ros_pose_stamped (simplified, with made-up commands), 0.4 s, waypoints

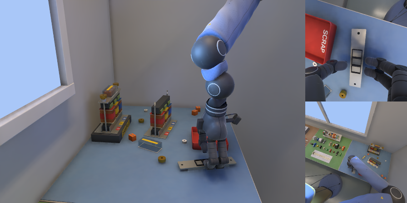R 536 -386 881, 6 -17 -98, -34 92 -18, 42, tips 0 -33 158, 15 32 160, -15 32 160. Base. Camera 562 317 1322, 20 -92 -34, -98 -21 -1
pose: {position: {x: 0.5360, y: -0.3861, z: 0.8810}, orientation: {x: -0.174, y: 0.981, z: -0.087, w: 0.016}}
gripper: {position: 0.0424}
thumb: {thumb_x: 0.0000, thumb_y: -0.0333, thumb_z: 0.1585}
index: {index_x: 0.0152, index_y: 0.0316, index_z: 0.1601}
middle: {middle_x: -0.0152, middle_y: 0.0317, middle_z: 0.1602}
base: {forward: 0.0000, left: 0.0000, turn_left: 0.000}

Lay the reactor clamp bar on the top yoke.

pose: {position: {x: 0.5372, y: -0.3853, z: 0.8576}, orientation: {x: -0.175, y: 0.981, z: -0.087, w: 0.016}}
gripper: {position: 0.0426}
thumb: {thumb_x: 0.0000, thumb_y: -0.0334, thumb_z: 0.1584}
index: {index_x: 0.0152, index_y: 0.0311, index_z: 0.1600}
middle: {middle_x: -0.0152, middle_y: 0.0311, middle_z: 0.1601}
